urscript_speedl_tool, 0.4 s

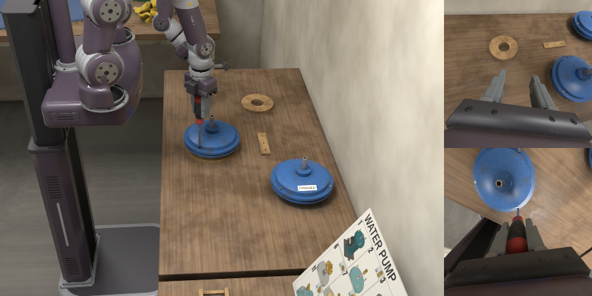R -47 884 1333, -1 100 -1, 72 0 -70, 31. L -36 910 1657, 70 69 -19, -26 0 -97, 48. Base. Camera 1080, 1 61 79, 100 -2 0

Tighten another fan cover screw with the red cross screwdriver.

speedl(in_tool([0.002, 0.000, -0.010, 0.00, 0.00, -0.51]), a=5) # right
rq_move(251) # right
speedl(in_tool([0.000, 0.000, 0.001, 0.00, 0.00, 0.00]), a=5) # left
rq_move(124) # left
set_base([0.000, 0.000, 0.000])
